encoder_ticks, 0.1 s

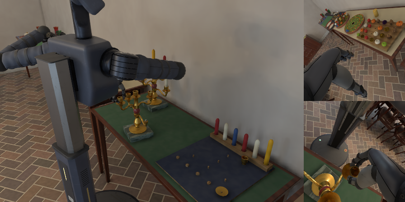R joints 72 9 -92 116 91 -83 -60, 259 43 269, 25 -6 -97, -94 24 -26, 26, tips 16 27 124, 24 67 125, 6 69 125, -9 40 60, -21 40 54. L joints 103 141 -82 133 69 -81 42, 200 579 424, 0 0 -100, -62 -78 0, 96, tips 15 12 123, 21 -106 124, 4 -106 125, -13 -107 122, -28 -104 102. Torso joints 811. Camera -570 -929 889, 67 59 -45, 65 -76 -3
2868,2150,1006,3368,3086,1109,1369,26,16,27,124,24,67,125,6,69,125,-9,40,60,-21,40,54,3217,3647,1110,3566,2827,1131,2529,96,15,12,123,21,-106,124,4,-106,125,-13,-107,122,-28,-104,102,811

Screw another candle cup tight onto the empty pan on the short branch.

2852,2199,1016,3420,2980,1181,1700,11,16,37,121,23,60,123,6,61,123,-9,40,57,-21,40,53,3217,3645,1109,3564,2826,1131,2529,96,15,12,123,21,-106,124,4,-106,125,-13,-107,122,-28,-104,102,811
